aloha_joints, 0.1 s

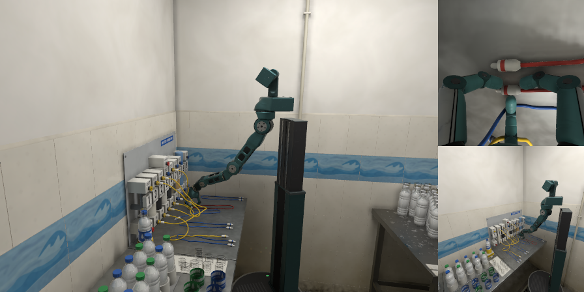R joints 35 27 41 -14 -20 -154, 507 -294 3, 18 -3 -98, -67 73 -14, 31, tips 0 -23 137, 21 12 136, -20 12 136. Torso joints 827. Base. Camera 711 1593 849, -21 -96 -20, -98 21 1
[0.607, 0.465, 0.712, -0.253, -0.343, -2.681, 0.21, 0.000, -0.023, 0.137, 0.021, 0.012, 0.136, -0.020, 0.012, 0.136, 0.827, 0.000, 0.000, 0.000]

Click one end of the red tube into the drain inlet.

[0.604, 0.466, 0.701, -0.278, -0.339, -2.662, 0.15, 0.000, -0.018, 0.136, 0.017, 0.010, 0.136, -0.017, 0.010, 0.136, 0.827, 0.000, 0.000, 0.000]
